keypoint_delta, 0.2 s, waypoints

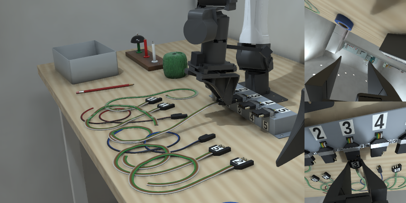R 138 407 1134, -14 99 -4, 38 2 -92, 32. L 177 357 640, -92 28 -27, 35 26 -90, 75. Camera 459, -3 33 94, 100 9 0

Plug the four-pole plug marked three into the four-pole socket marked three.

R503500501501500490488499511 L500500500
